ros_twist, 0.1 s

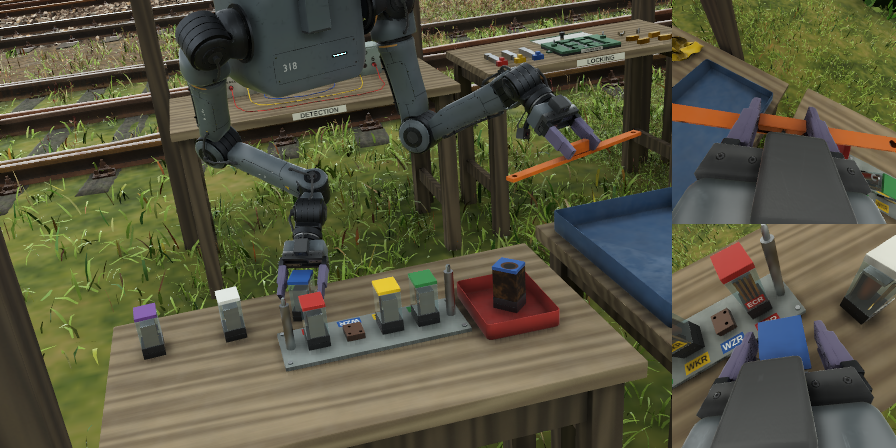R 281 -223 69, 60 -55 -57, -68 -74 -1, 82. L 573 342 322, 84 0 -55, 0 -100 0, 63. Base. Camera 1666 -862 902, -80 44 -41, 52 85 -12

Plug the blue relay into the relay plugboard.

right_twist: {linear: {x: 0.002, y: 0.003, z: -0.001}, angular: {x: 0.00, y: 0.00, z: 0.00}}
right_gripper: {position: 0.042}
left_twist: {linear: {x: 0.000, y: 0.000, z: 0.000}, angular: {x: 0.00, y: 0.00, z: 0.00}}
left_gripper: {position: 0.054}
cmd_vel: {linear: {x: 0.000, y: 0.000}, angular: {z: 0.00}}
